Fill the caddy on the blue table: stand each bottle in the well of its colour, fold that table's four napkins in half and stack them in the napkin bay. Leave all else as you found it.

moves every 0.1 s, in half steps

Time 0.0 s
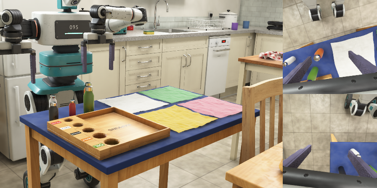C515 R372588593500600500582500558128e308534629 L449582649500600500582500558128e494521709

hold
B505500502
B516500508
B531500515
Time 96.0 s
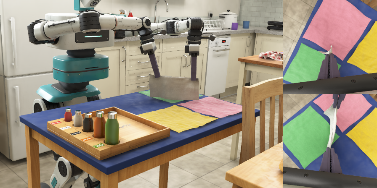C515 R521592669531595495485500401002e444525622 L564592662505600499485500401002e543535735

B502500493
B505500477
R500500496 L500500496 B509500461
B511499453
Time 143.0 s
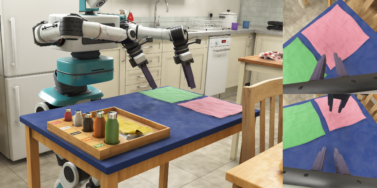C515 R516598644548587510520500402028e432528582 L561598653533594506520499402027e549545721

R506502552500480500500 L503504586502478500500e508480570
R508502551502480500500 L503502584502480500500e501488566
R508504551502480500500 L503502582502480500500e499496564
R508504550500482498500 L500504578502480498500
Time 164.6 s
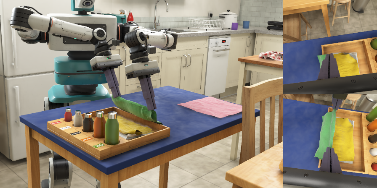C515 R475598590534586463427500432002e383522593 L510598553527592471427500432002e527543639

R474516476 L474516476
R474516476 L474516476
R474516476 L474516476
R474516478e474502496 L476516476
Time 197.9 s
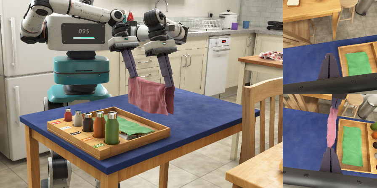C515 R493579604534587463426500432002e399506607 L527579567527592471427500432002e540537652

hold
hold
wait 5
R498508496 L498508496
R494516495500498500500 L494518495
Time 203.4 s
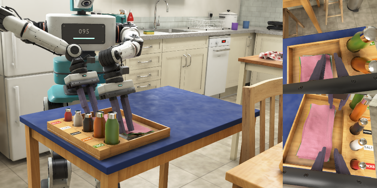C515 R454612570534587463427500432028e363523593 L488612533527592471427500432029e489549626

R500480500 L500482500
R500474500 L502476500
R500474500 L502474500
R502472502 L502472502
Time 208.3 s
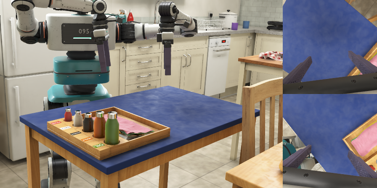C515 R461576629514599500496500400128e381502603 L528576627506600500497500400128e557531690

done
